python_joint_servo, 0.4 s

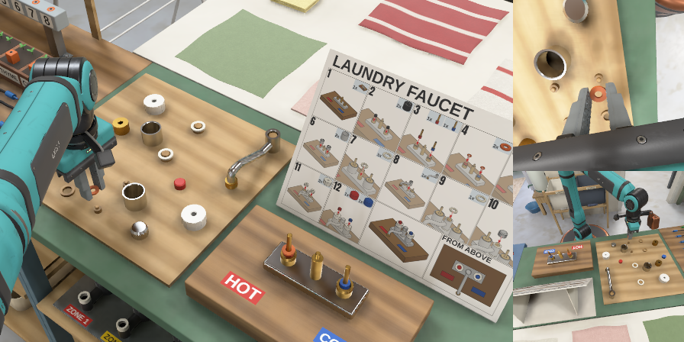R joints -30 -7 111 0 75 -52, 510 263 73, 0 0 -100, -99 13 0, 20. Camera 4 -327 873, 61 32 -72, 47 -88 0
arm.servo_j([-0.530, -0.114, 1.945, 0.000, 1.311, -0.912])
arm.gripper.move(0.020)

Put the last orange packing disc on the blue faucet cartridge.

arm.servo_j([-0.406, -0.175, 1.862, -0.001, 1.457, -1.036])
arm.gripper.move(0.010)
